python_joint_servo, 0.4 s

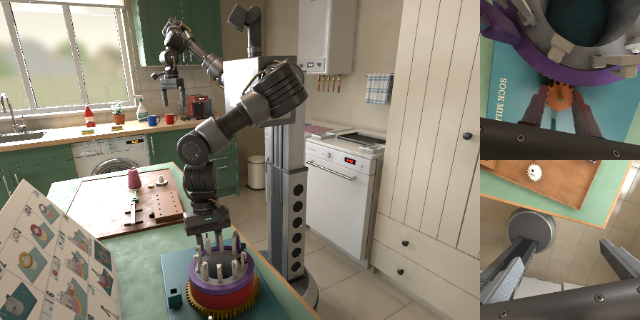R joints -38 146 61 137 -61 31 160, 372 -228 346, 0 0 -100, 50 -87 0, 110. L joints 91 58 -122 89 -63 -8 26, 479 533 34, 2 17 -98, 100 -10 0, 34. Torso joints 844. Base. Camera 650 1113 482, -39 -87 -31, -90 43 -4
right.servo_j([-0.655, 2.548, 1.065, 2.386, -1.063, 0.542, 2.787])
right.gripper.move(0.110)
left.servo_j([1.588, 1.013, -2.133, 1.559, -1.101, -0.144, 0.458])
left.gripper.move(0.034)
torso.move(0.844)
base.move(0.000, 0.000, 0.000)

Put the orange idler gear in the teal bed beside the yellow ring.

right.servo_j([-0.656, 2.549, 1.065, 2.385, -1.063, 0.543, 2.786])
left.servo_j([1.581, 1.010, -2.133, 1.553, -1.094, -0.145, 0.455])
left.gripper.move(0.047)
base.move(0.000, 0.000, -0.001)
